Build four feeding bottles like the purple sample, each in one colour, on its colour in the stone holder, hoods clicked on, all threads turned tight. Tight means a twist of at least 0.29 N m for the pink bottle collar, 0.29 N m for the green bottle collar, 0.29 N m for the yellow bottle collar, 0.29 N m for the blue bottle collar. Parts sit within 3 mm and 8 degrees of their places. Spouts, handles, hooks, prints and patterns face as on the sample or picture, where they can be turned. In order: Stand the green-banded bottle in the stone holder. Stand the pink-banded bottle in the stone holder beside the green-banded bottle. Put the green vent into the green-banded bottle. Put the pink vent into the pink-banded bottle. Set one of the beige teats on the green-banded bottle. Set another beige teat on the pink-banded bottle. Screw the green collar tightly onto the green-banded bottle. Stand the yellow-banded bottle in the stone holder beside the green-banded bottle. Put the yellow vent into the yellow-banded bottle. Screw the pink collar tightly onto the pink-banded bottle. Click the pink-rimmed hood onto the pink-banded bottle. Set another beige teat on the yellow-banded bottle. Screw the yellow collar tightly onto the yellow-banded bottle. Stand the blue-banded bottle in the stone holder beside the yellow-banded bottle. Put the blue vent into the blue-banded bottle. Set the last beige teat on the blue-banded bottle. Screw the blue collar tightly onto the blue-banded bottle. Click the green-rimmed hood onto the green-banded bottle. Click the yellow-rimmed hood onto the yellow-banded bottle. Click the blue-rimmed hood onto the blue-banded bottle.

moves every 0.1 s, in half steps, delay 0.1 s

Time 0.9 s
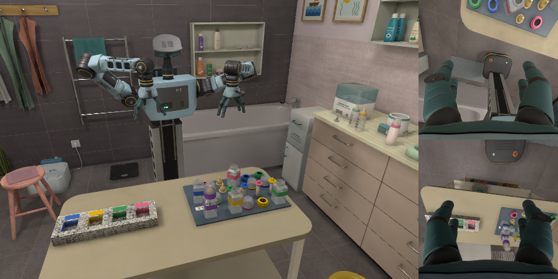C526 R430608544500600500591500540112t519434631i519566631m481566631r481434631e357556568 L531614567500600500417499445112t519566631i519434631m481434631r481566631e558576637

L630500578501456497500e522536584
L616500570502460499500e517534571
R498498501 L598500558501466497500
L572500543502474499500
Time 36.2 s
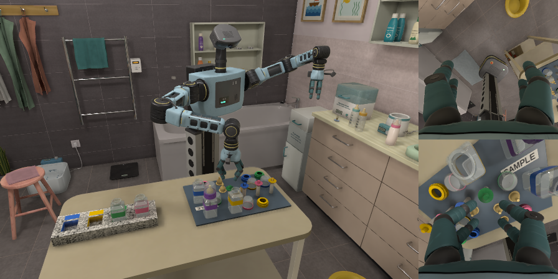C526 R522662492499600500403499522036t519474631i519526631m481526631r481474631e449593511 L647602605500600500469500405112t519566631i519434631m481434631r481566631e626573675

R502534504
hold
hold
hold
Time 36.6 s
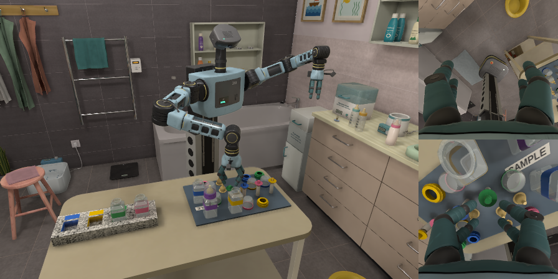C526 R523668492500600500403500522036t519474631i519526631m481526631r481474631e451595511 L647601605500600500469500405112t519566631i519434631m481434631r481566631e626573675

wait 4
R497498499
hold
hold
hold
R501510502
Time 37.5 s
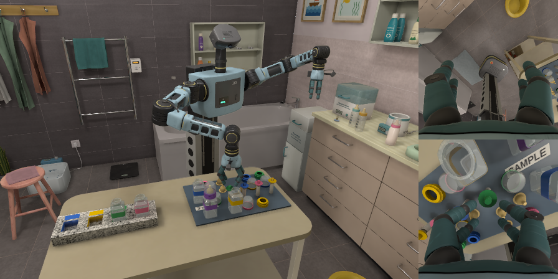C526 R523668492500600500403500522036t519474631i519526631m481526631r481474631e451595511 L647601605500600500469500405112t519566631i519434631m481434631r481566631e626573675

R501518502
R501522502
R498520501500502500500
hold
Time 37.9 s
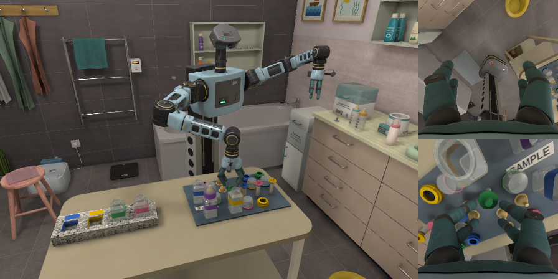C526 R523670492500600500403500522036t519474631i519526631m481526631r481474631e451595510 L647602605500600500469500405112t519566631i519434631m481434631r481566631e626573675

R498506501
hold
hold
Rt500504500i500495500m500495500r500505500
hold
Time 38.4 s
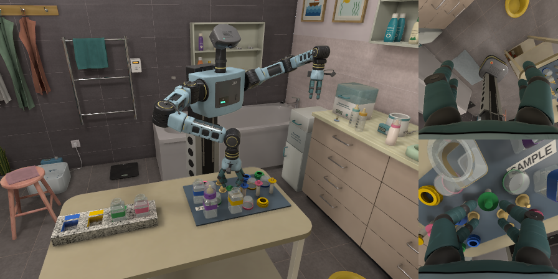C526 R523671492500600500403500523036t519474631i519526631m481526631r481474631e452596510 L647601605500600500469500405112t519566631i519434631m481434631r481566631e626573675

Rt500504500
Rt500504500i500495500m500495500r500504500
Rt500504500i500496500m500496500r500504500
Rt499504500i500496500m500496500r500504500
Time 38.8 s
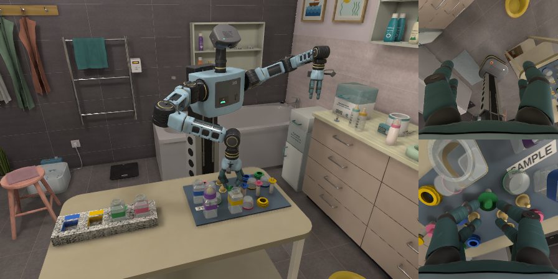C526 R523671492500600500403500523025t519479631i519520631m481520631r481480631e452596510 L647601605500600500469500405112t519566631i519434631m481434631r481566631e626573675

R498500501t499504500i500495500m500496500r500504500
Rt500504500m500496500r500504500
Rt500504500i500496500m500496500r500504500
Rt500499500i500501500m500496500r500504500
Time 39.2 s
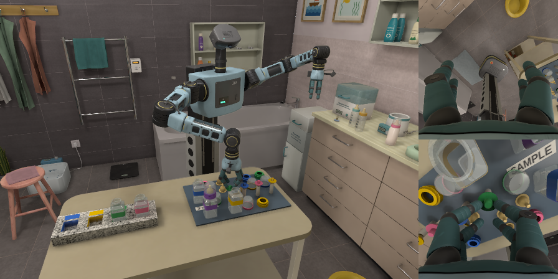C526 R523671492500600500403500523018t518483631i519517631m481515631r481485631e452596510 L647601606500600500469500405112t519566631i519434631m481434631r481566631e626573675

Rm500496500r500504500
Rm500496500r500504500
Rm500496500r500504500
Rm500496500r500504500
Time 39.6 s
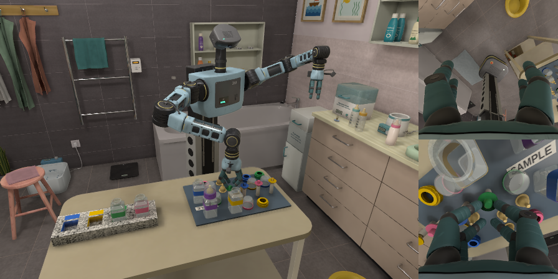C526 R523671492500600500403500523018t518483631i519517631m481511631r481489631e452596510 L647602606500600500469500405112t519566631i519434631m481434631r481566631e626573674

Rm500496500r500504500
Rm500496500r500504500
Ri500499500m500499500r500501500
Rt500504499i500494498m500495497r500505497
Rt500507498i500489496m500490495r500510495
Rt500509497i500486495m500488494r500512494
R498498501
R498492501
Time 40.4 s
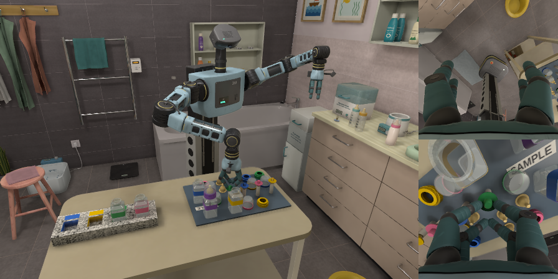C526 R523671492500600500403500523017t518483631i519516631m481506630r481494630e452596510 L647602606500600500469500405112t519566631i519434631m481434631r481566631e626573674

R498480501
R498462501
R499442503
R499416503
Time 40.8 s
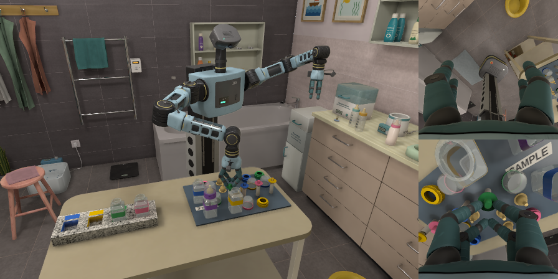C526 R523668492500600500403500523017t518483631i519516631m481506630r481494630e451595511 L647602605500600500469500405112t519566631i519434631m481434631r481566631e626573675

R492394501
R460384488
R423388478
R381412465
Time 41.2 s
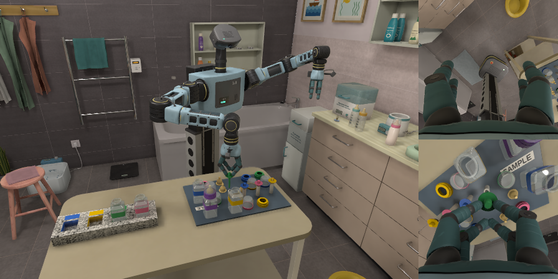C526 R521652491500600500403500523017t518483631i519516631m481506630r481494630e448592512 L647602605500600500469500405112t519566631i519434631m481434631r481566631e626573675

R351440456
R332466451
R325484450
R324492448
